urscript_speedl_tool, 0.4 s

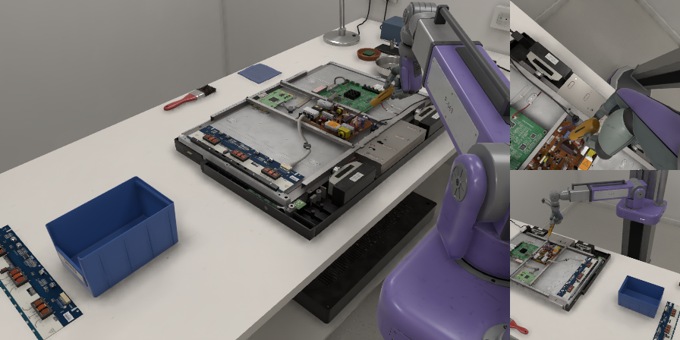R 368 594 1156, -46 75 48, 53 67 -53, 3, tips 15 29 122, 16 61 122, 7 33 70, -8 29 64, -18 31 57. Camera 1596, -1 59 80, 100 2 0

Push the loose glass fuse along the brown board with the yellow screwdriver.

speedl(in_tool([0.008, 0.002, 0.002, 0.00, 0.00, 0.00]), a=5)
rq_move(255)
set_thumb([0.000, 0.000, 0.000])
set_index([0.000, 0.000, 0.000])
set_middle([0.000, 0.000, 0.000])
set_ring([0.000, 0.000, 0.000])
set_little([0.000, 0.000, 0.000])
